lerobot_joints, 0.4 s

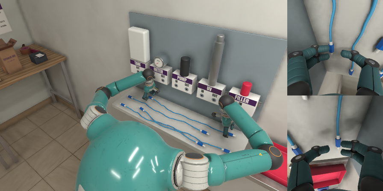R joints 78 60 -48 103 66 -102 50, 542 -256 39, 19 -18 -97, 98 7 18, 25, tips 0 -21 130, 12 20 130, -12 20 130. L joints 70 57 -34 97 56 -103 32, 580 292 40, 26 15 -95, -96 18 -23, 25, tips 0 22 130, 12 -20 131, -12 -20 131. Torso joints 433. Base. Camera -338 -351 902, 63 48 -60, 58 -82 -5
{"right_j1.pos": 78.5, "right_j2.pos": 60.2, "right_j3.pos": -48.1, "right_j4.pos": 102.6, "right_j5.pos": 66.3, "right_j6.pos": -102.2, "right_j7.pos": 50.3, "right_grip.pos": 20, "right_thumb_x.pos": 0.0, "right_thumb_y.pos": -21.5, "right_thumb_z.pos": 129.7, "right_index_x.pos": 11.5, "right_index_y.pos": 20.4, "right_index_z.pos": 130.3, "right_middle_x.pos": -11.5, "right_middle_y.pos": 20.4, "right_middle_z.pos": 130.3, "left_j1.pos": 70.0, "left_j2.pos": 56.6, "left_j3.pos": -33.5, "left_j4.pos": 96.8, "left_j5.pos": 56.2, "left_j6.pos": -102.8, "left_j7.pos": 32.0, "left_grip.pos": 20, "left_thumb_x.pos": 0.0, "left_thumb_y.pos": 21.8, "left_thumb_z.pos": 129.9, "left_index_x.pos": 11.5, "left_index_y.pos": -20.5, "left_index_z.pos": 130.7, "left_middle_x.pos": -11.5, "left_middle_y.pos": -20.5, "left_middle_z.pos": 130.7, "t1.pos": 432.7, "forward.pos": 0.0, "left.pos": 0.0, "turn_left.pos": 0.0}

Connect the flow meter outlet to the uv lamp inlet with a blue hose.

{"right_j1.pos": 78.3, "right_j2.pos": 58.0, "right_j3.pos": -49.5, "right_j4.pos": 98.2, "right_j5.pos": 64.2, "right_j6.pos": -100.3, "right_j7.pos": 48.2, "right_grip.pos": 19, "right_thumb_x.pos": 0.0, "right_thumb_y.pos": -21.4, "right_thumb_z.pos": 129.8, "right_index_x.pos": 11.5, "right_index_y.pos": 20.6, "right_index_z.pos": 130.3, "right_middle_x.pos": -11.5, "right_middle_y.pos": 20.5, "right_middle_z.pos": 130.3, "left_j1.pos": 70.2, "left_j2.pos": 54.4, "left_j3.pos": -34.7, "left_j4.pos": 91.5, "left_j5.pos": 53.8, "left_j6.pos": -99.9, "left_j7.pos": 31.7, "left_grip.pos": 20, "left_thumb_x.pos": 0.0, "left_thumb_y.pos": 22.0, "left_thumb_z.pos": 130.0, "left_index_x.pos": 11.5, "left_index_y.pos": -20.9, "left_index_z.pos": 130.7, "left_middle_x.pos": -11.5, "left_middle_y.pos": -20.9, "left_middle_z.pos": 130.7, "t1.pos": 432.7, "forward.pos": 0.0, "left.pos": 0.1, "turn_left.pos": 0.0}
